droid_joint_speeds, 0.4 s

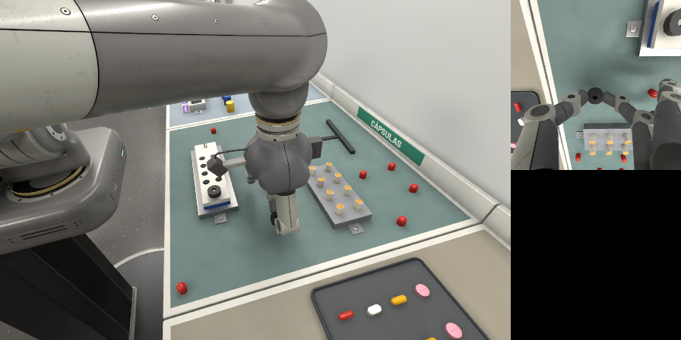R joints 90 62 91 119 -92 93 -86, 461 -199 51, 0 0 -100, 9 100 0, 21, tips 0 -24 175, 30 108 171, 0 20 177, -30 107 170. Torso joints 666. Base. Camera 361 -472 407, 18 74 -65, 96 -28 -6

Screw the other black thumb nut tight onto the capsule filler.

[0.01, -0.10, 0.30, 0.22, 0.14, 0.08, -0.79, 0.96, 0.000, 0.000, 0.000, 0.000, -0.003, 0.002, 0.000, 0.000, 0.000, 0.000, -0.015, 0.007, -0.002, 0.000, 0.000, 0.000]
